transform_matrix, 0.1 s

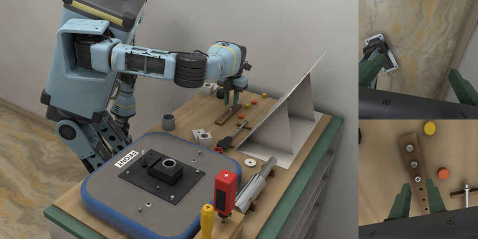R 530 -67 904, 0 0 -100, 86 -51 0, 26. L -24 279 340, -4 9 -100, 50 87 6, 110. Base. Camera 417 -1365 1648, -6 84 -54, 100 7 0
right matrix: 0.510 0.860 0.002 0.530 0.860 -0.510 -0.004 -0.067 -0.003 0.004 -1.000 0.904; gripper: 0.026
left matrix: -0.866 0.498 -0.043 -0.024 0.493 0.865 0.089 0.279 0.081 0.056 -0.995 0.340; gripper: 0.110
base: 0.000 0.000 0.000

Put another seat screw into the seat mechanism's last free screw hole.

right matrix: 0.510 0.860 0.007 0.532 0.860 -0.510 -0.001 -0.065 0.002 0.006 -1.000 0.903
left matrix: -0.866 0.498 -0.042 -0.024 0.493 0.865 0.090 0.279 0.081 0.057 -0.995 0.340
